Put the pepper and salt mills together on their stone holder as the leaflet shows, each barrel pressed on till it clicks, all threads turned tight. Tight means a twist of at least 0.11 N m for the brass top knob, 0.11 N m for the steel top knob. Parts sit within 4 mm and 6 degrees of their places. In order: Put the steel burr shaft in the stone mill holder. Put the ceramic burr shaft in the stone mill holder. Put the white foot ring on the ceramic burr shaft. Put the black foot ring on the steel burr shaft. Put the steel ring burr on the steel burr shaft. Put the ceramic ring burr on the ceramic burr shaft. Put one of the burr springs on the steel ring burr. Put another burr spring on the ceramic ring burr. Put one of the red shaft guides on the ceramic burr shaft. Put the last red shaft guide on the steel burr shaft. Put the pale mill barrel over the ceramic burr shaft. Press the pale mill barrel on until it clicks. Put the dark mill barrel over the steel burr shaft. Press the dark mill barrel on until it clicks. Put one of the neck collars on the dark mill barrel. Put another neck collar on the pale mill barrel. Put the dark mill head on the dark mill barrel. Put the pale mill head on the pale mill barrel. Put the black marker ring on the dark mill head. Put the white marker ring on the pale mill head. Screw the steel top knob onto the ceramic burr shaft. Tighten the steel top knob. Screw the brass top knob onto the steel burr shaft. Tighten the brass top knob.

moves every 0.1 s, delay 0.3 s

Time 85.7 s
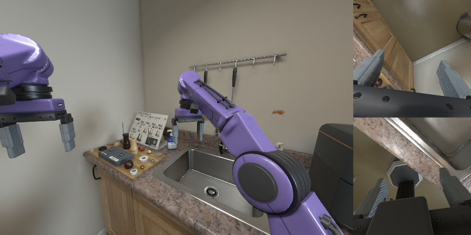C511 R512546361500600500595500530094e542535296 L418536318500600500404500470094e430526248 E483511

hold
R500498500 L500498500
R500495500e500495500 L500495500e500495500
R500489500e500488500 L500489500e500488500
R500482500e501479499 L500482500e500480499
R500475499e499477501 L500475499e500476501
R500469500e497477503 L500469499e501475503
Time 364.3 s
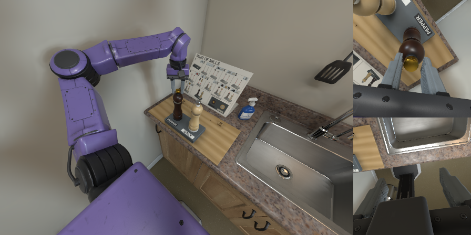C549 R621531293500600500576500435094e582521234 L502590373500600500400500499034e429541333 E541549

L500500500500426500500
L500500500500426499500
L500500500500426499500
L500500500500426500500e498508503
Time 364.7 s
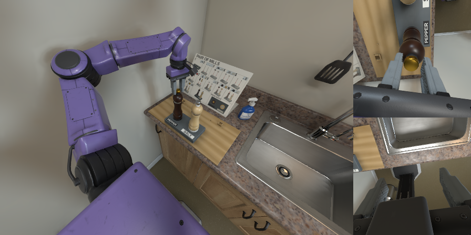C549 R621531293500600500576500435094e582521234 L503590373499600500427500432034e429542333 E541549

L500500499500427500500
L500500500500426500500
L500500500500427500500
L500500500500426500500
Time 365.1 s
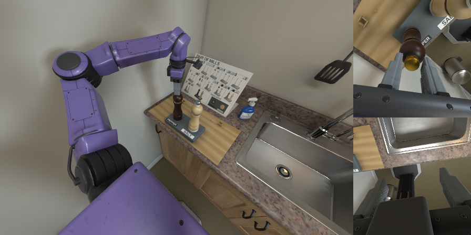C549 R621531293500600500576500435094e582521234 L503590373500600500503500400034e429544335 E541549

L500500499500426500500
L500500499500426500500
L500500500500427500500
L500500500500427500500
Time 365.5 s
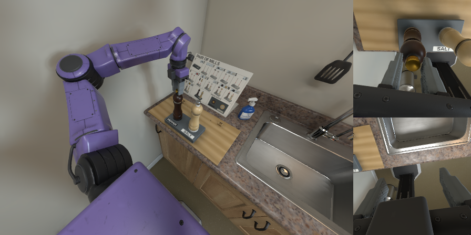C549 R621531293500600500576500435094e582521234 L502590373500600500576500435034e429546335 E541549

L500500500500426500500
L500500500500426500500
L500500500500426500500
L500500500500427500500
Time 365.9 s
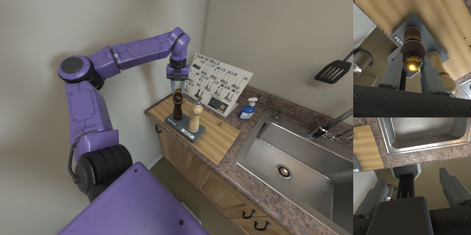C549 R621531293500600500576500435094e582521234 L502590373500600500599500513034e428547336 E541549

L500499500500427500500
L500500499500427500500
L500500499500426500500
L500500499500426500500
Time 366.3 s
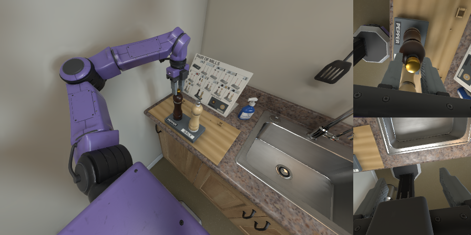C549 R621531293500600500576500435094e582521234 L503590374500600500557500582034e428549336 E541549

L500500500500426500500
L500500500500439500500
L500500500500461500500
hold
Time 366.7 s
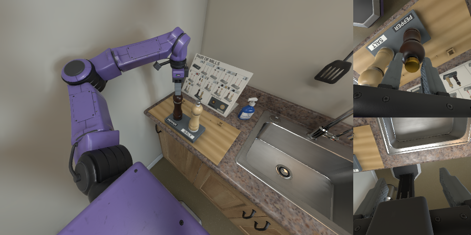C549 R621531293500600500576500435094e582521234 L502590373500600500477500597034e428550337 E541549

hold
hold
hold
L500500500500500500466
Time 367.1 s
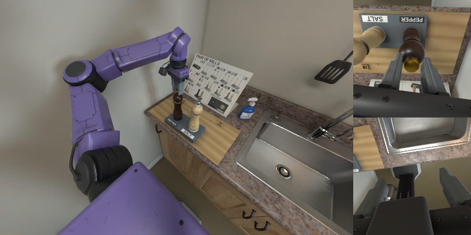C549 R621531293500600500576500435094e582521234 L502590373500600500437500578034e428550337 E541549

hold
hold
hold
L500500500500504500500
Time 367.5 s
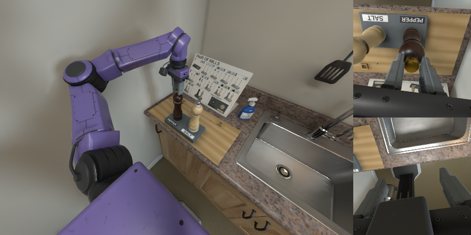C549 R621531293500600500576500435094e582521234 L502590373500600500437500578024e428550337 E541549

L500500500500523500500
L500500500500545500500
L500500500500562500500
L500499500500569500500
L500499500500571500500
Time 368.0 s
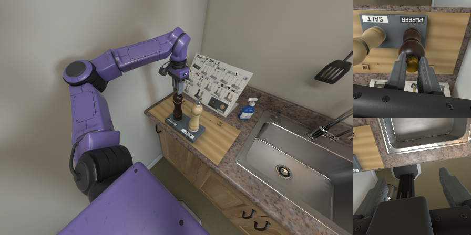C549 R621531293500600500576500435094e582521234 L502590373500600500447500585024e428550337 E541549

L500499499500572501500
L500499499500572501500
L500499499500572501500
L500499499499572500500
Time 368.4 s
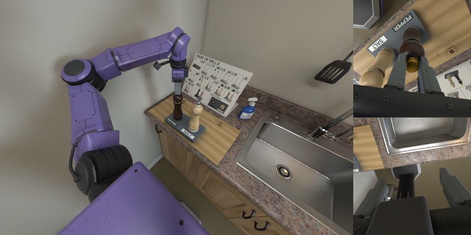C549 R621531293500600500576500435094e582521234 L502590373500600500521500598024e428549336 E541549

L500499499499572500500
L500499499500572500500
L500499499500572500500
L500499499500572501500
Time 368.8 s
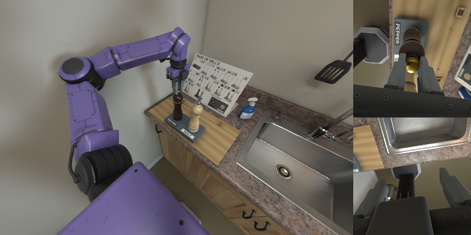C549 R621531293500600500576500435094e582521234 L503590373500600500586500551024e428547335 E541549

L500499500500572501500
L500499500500572500500
L499499500500572500500
L499499500500572500500
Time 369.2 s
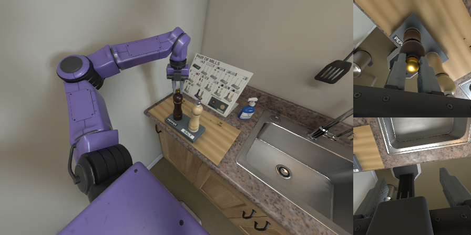C549 R621531293500600500576500435094e582521234 L503590373500600500596500472024e429545335 E541549

L499499499500572500500
L500499499500572500500
L500499499500572500500
L500499499500572501500
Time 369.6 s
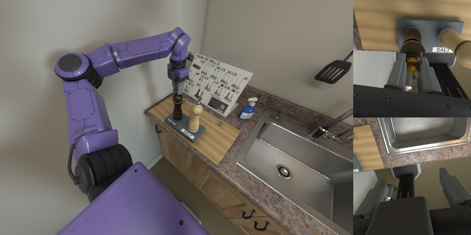C549 R621531293500600500576500435094e582521234 L503590373500600500546500411024e429544334 E541549

L500499499500572501500e501499500
L500499499500572501500
L499499500499572500500
L499499500499572500500
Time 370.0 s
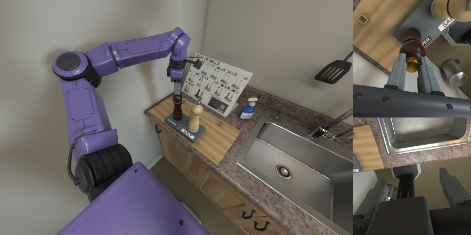C549 R621531293500600500576500435094e582521234 L503590373500600500466500406024e429543334 E541549

L499499500499570501500
L500499499500557501500
L500499499500541500500
L500499499500523500500
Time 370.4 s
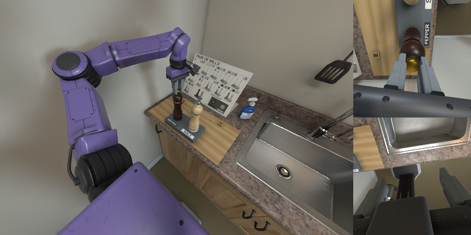C549 R621531293500600500576500435094e582521234 L502590373500600500409500460024e429542333 E541549

hold
hold
hold
hold
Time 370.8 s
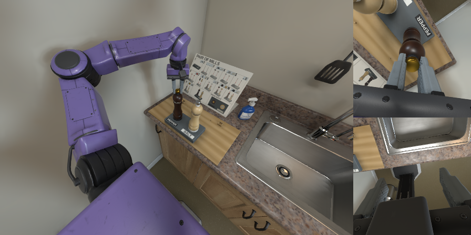C549 R621531293500600500576500435094e582521234 L502590373500600500400500503024e429542333 E541549

hold
hold
L500499499
hold
hold
L500499499500501500517
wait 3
L500493500
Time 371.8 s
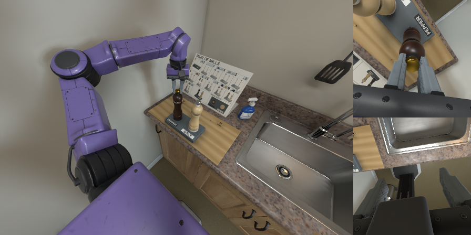C549 R621531293500600500576500435094e582521234 L502590373500600500400500505041e429542333 E541549

L500480500
L499464499500499500500
L497452496500497500500
L493446491500494500500
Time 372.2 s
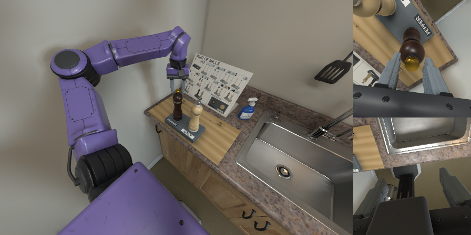C549 R621531293500600500576500435094e582521234 L502588373500600500400500505041e429541333 E541549

L488445485500489500500
L485449482500486500500
L484455482500485500500
L486466485500488501500
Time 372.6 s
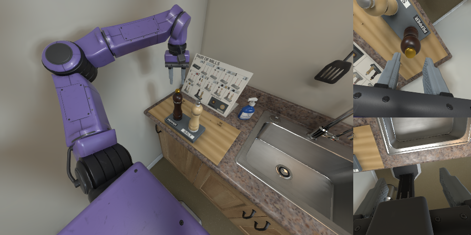C549 R621532293500600500576500435094e582521234 L501572371500600500400500499041e430534329 E541549

hold
hold
hold
hold
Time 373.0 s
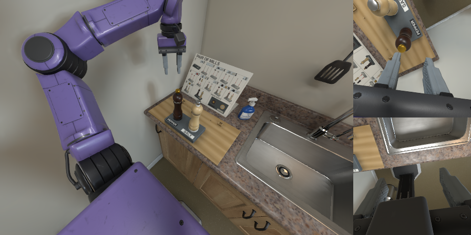C549 R621531293500600500576500435094e582521234 L496559366500600500401500485041e428530324 E541549

L500500500
hold
hold
hold
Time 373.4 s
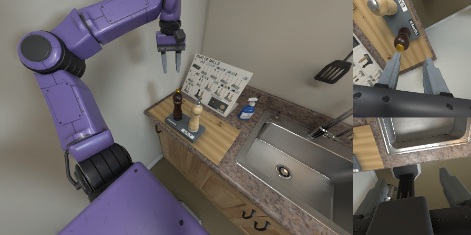C549 R621531293500600500576500435094e582521234 L496559366499600500401499484041e428530324 E541549

hold
hold
hold
hold
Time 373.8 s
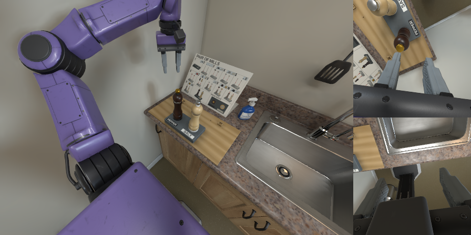C549 R621531293500600500576500435094e582521234 L496559366499600500401499484041e428530324 E541549

hold
hold
hold
hold
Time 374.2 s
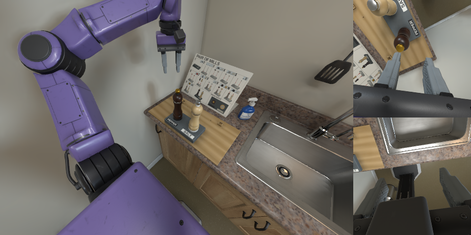C549 R621531293500600500576500435094e582521234 L496559366499600500401499485041e428530324 E541549

hold
hold
hold
hold
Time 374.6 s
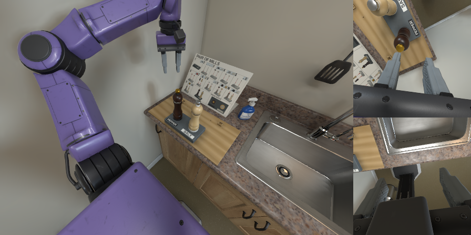C549 R621531293500600500576500435094e582521234 L496559366499600500401499485041e428530324 E541549

done
